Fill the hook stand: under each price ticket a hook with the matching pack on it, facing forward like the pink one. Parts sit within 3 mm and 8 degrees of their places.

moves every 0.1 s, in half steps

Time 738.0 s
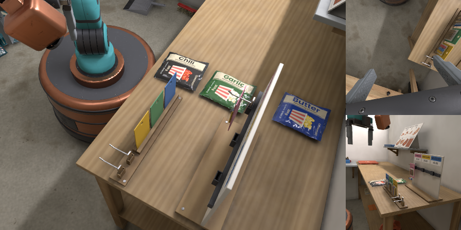C556 R440602360500600500598500518110

R499498502500500500460
R504508497495496497460
R510522490490490493460
R518540480482480486460
R522552471477474483461
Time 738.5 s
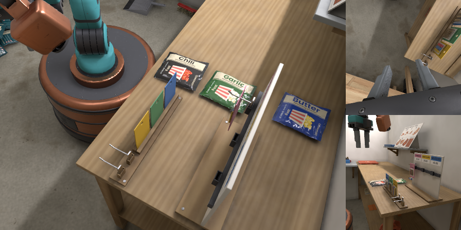C556 R442605359503600496597498523047

R524562468472470480500
R527566467470470480500
R530566466471470478500
R530564466471468478500
R530564466471468478500
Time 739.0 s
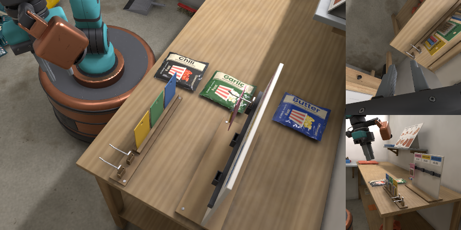C556 R447619351521596479589491545028

R529564468469468477500
R529564468469470477500
R529562468471470478500
R529562468471470478500
R528562469471468478500
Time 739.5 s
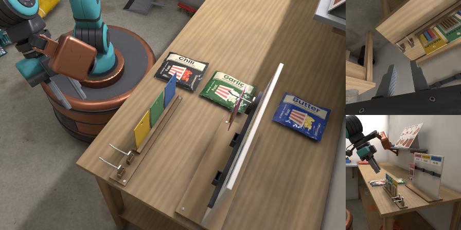C556 R454635343544583466572490568028

R528562469471468478500
R527560471470470480500
R529562470470470480500
R528562472471470478500
R527560471475472480500
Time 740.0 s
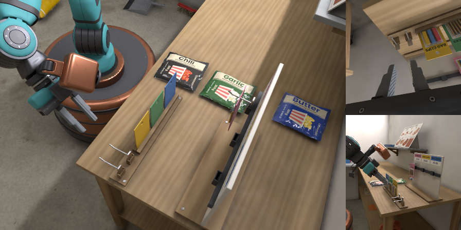C556 R460648336564567462554496584028

R526562473481478485500
R522554476487484491500
R518546483
R510528490
R506514497
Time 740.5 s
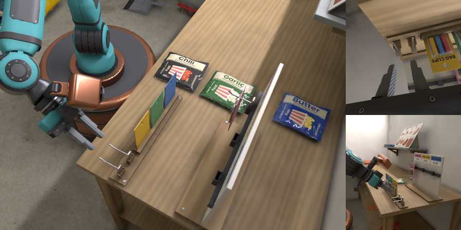C556 R464658332571560464546500589028

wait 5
R501496503
hold
hold
hold
R502498501
R508506493
R518518483
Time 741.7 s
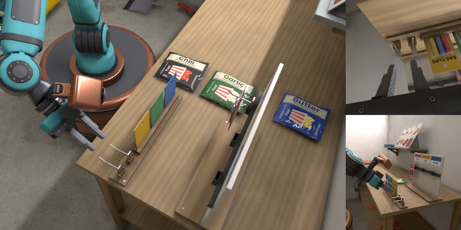C556 R465659332571560463546500589028

R534534466
R547546455
R554550454
R553548460
R544536473
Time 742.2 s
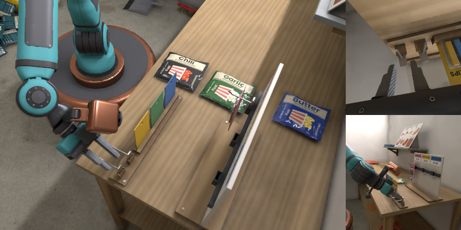C556 R474668323571561464546500589028

R532526483
R517512493
hold
R502500501
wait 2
R499498502498500499472
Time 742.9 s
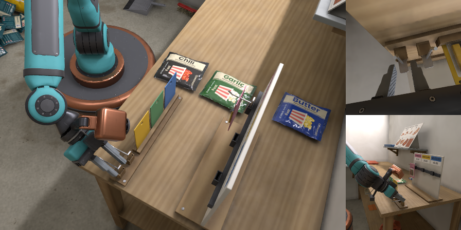C556 R478672321571560463546500589028

hold
hold
hold
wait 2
R501480503
R501460503
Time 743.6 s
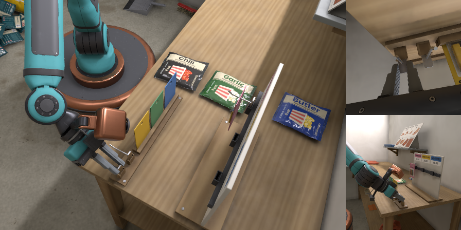C556 R478671321571560463546500589015

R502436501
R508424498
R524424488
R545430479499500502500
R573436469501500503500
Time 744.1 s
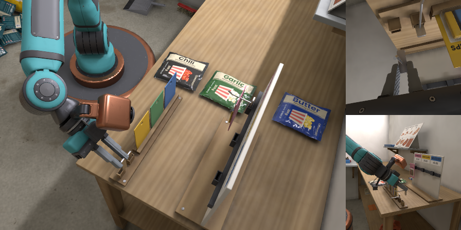C556 R481658319571560463546500589015

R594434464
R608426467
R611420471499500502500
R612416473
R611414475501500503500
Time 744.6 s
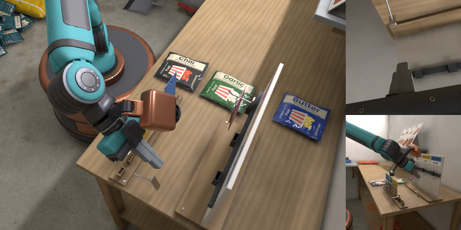C556 R505641311569562464546501589000

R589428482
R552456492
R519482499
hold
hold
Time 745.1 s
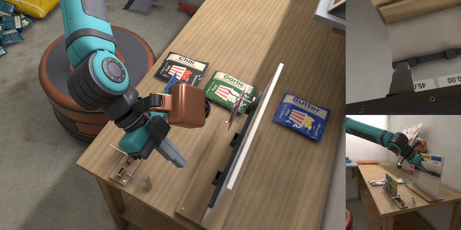C556 R514634309569563464546500589000

hold
R491508504501500503540
R477522508503500504540
R461544513504498509540
R445564518506498510521
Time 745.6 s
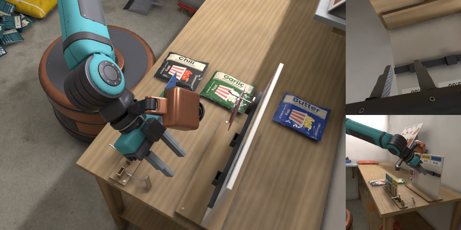C556 R510639310567565465546500589044

R432580521507498513500
R424590523508498515500
R422590524508498515500
R424588523508498515500
R435576520509498514500
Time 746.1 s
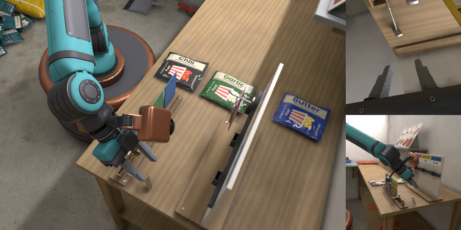C556 R496656314562573469544500590044

R446564516507498513500
R461546513506498510500
R472532510
R485516508
R491506504501500503500
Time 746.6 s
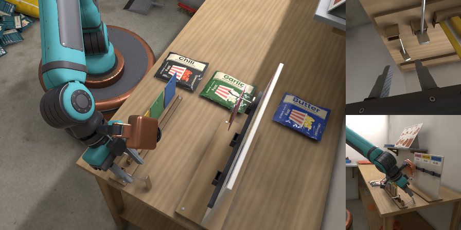C556 R488666317557577473543500590044

hold
hold
hold
R508508498
R520522492
R530538486
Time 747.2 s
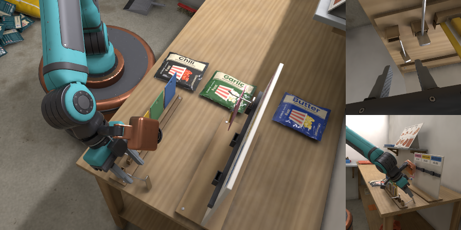C556 R488667317556578473543500590044

R535544485
R532540487
R525530491
R514516494
hold
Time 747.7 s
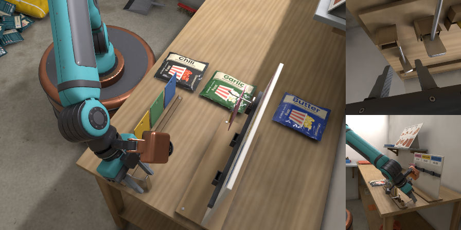C556 R495676314556578473543500590044

hold
R499498502
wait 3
R499498502500500500460
R499498502500500500460
R499498502500500500464
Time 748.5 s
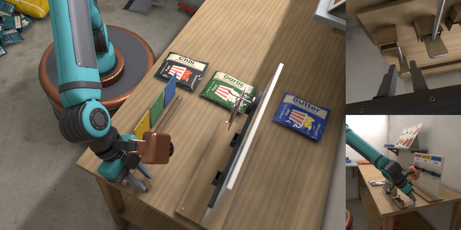C556 R495676313556578473543500590016

hold
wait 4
R499480502
R500462500
R507434499501500503500
R520414497502500508500
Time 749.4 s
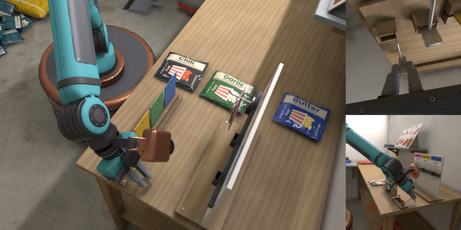C556 R495672313556578473543500590015

R542400493506498514500
R560398489508498518500
R573400487510500519500
R578400485510500519500
R578398485510500519500
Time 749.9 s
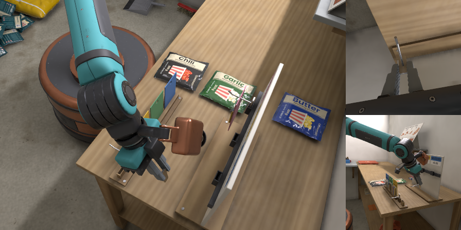C556 R507651311546586478543500590015

R578400485510500519500
R576402484508500518500
R571408486509500516500
R561418487508498515500
R553432490507498513500
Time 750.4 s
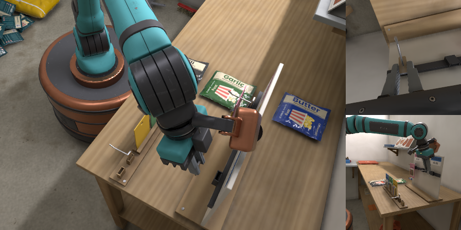C556 R521633308535592484543499590015

R546452490506500510500
R543468491503500506500
R534492491503500504500
R524506493
R514512496
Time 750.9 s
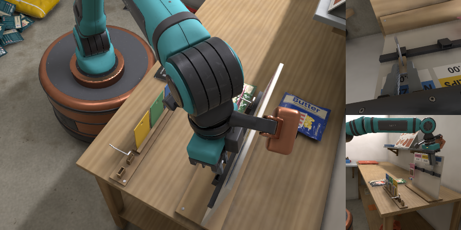C556 R532626305529595488543499590015

hold
hold
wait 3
R495496502
hold
hold
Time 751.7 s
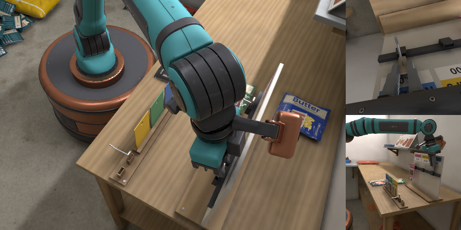C556 R532627305529595488543499590015

hold
R497496501
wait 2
R497502501501498503500
R497506501
R500514500
R499518502
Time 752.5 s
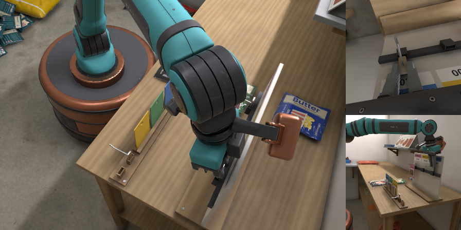C556 R532629305528595489542499591015

R497522501
R496524503
R497524501
R497520501
hold
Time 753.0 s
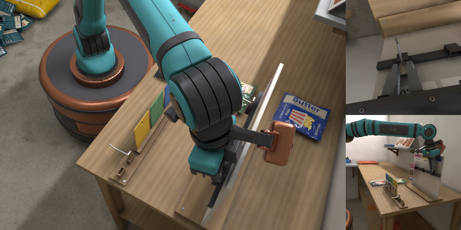C556 R532634305528595489542499591015

hold
hold
R497500501500500500513
hold
hold
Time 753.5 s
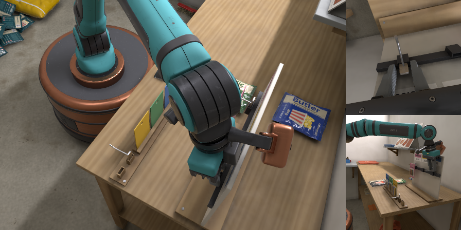C556 R532635304528595489542499591028

hold
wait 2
R493478505
R485460508
R470434514499500497500
R455420521497500494500
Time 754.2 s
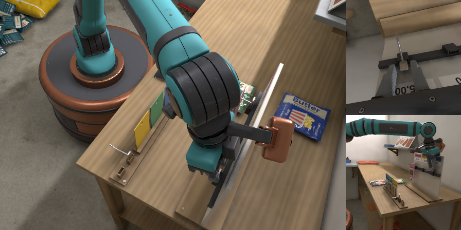C556 R530630305528595489542499591028

R432420534495500488500
R408430549492502485500
R389448559491502484500
R380464563491502484500
R378480564491502484500
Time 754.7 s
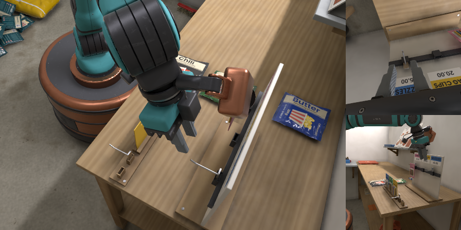C556 R512617315537591483542499591028

R377488566491502484500
R377492566492502482500
R376494567491502484500
R376496567492502485500
R378496567492502485500
